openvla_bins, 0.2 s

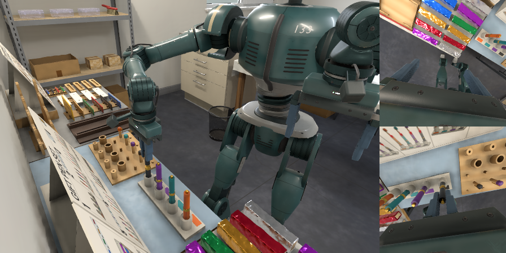R -129 85 726, -2 86 51, -61 -41 67, 15. L 254 28 465, -2 86 51, -80 -32 51, 110. Base. Camera 1355, 2 -86 -51

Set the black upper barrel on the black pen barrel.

129 133 131 128 128 128 0 128 128 128 128 128 128 255 128 128 128
